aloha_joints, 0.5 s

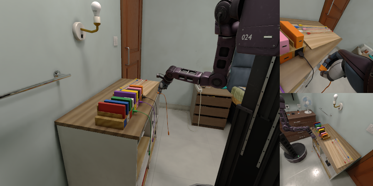R joints -19 8 57 98 -5 -64 65, 150 -554 861, 23 -7 -97, -33 -94 -1, 11, tips 13 29 104, 20 52 105, 5 52 105, -9 36 47, -18 35 43. Torso joints 821. Base. Camera 602 340 1214, -30 -89 -34, -95 31 3
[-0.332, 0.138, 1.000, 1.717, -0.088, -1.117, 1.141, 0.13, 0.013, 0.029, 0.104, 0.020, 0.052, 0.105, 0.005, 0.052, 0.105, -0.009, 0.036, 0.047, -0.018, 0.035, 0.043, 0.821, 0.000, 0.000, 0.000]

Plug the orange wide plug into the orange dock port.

[0.105, 0.280, 0.848, 1.184, -0.552, -1.238, 1.402, 0.00, 0.014, 0.049, 0.096, 0.018, 0.042, 0.101, 0.004, 0.042, 0.101, -0.009, 0.037, 0.046, -0.018, 0.035, 0.043, 0.821, 0.000, 0.000, 0.000]
